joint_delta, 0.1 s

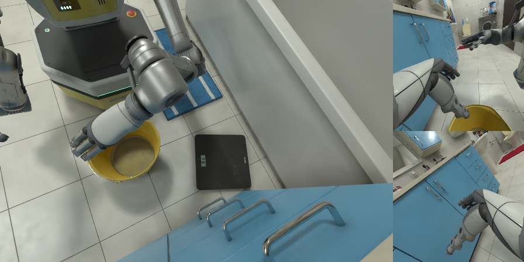R joints 23 22 -9 144 -16 -90 111, 582 -299 591, 91 38 -18, 39 -92 3, 104, tips 9 -10 133, 25 112 135, 7 113 135, -11 113 131. L joints 57 15 -19 104 75 -87 15, 592 -85 519, -27 -39 -88, -45 86 -24, 91, tips 10 2 134, 25 -104 136, 6 -105 135, -11 -106 131. Torso joints 124. Camera 805 13 995, -23 27 -93, 43 89 15

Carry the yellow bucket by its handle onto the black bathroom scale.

R500500500500501501500500 L511476455472520510358482t502490500i500510500m500510500r500510500
